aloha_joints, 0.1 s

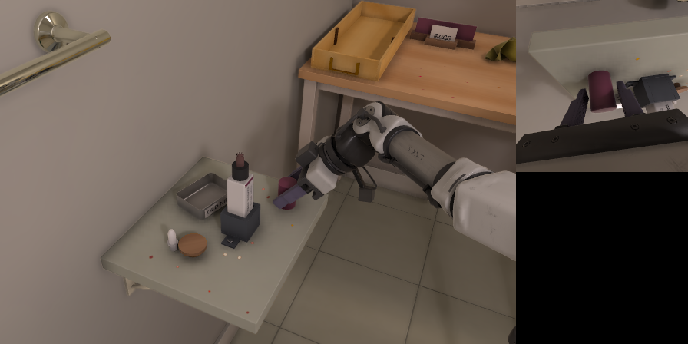R joints 4 87 103 106 137 62 105, 597 -510 27, 42 -50 -76, 76 65 -1, 48. Torso joints 622. Camera 1015 13 571, -45 -66 -60, -83 55 2
[0.063, 1.512, 1.799, 1.852, 2.390, 1.085, 1.826, 0.44, 0.622]

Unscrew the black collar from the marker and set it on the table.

[0.053, 1.525, 1.789, 1.875, 2.378, 1.097, 1.823, 0.44, 0.622]
